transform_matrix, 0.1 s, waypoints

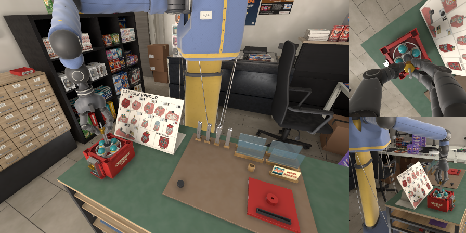R 680 -569 215, -4 3 -100, -52 86 5, 13, tips 0 -18 176, 15 18 178, -15 18 178. Base. Camera 1244 -208 650, -84 -4 -55, -3 100 -2
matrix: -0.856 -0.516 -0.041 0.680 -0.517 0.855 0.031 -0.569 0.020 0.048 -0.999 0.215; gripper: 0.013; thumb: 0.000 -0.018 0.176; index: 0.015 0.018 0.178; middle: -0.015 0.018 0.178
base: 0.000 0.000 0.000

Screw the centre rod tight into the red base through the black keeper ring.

matrix: -0.998 0.055 -0.022 0.677 0.053 0.997 0.058 -0.569 0.025 0.056 -0.998 0.215; gripper: 0.000; thumb: 0.000 -0.004 0.170; index: 0.015 0.008 0.174; middle: -0.015 0.004 0.172
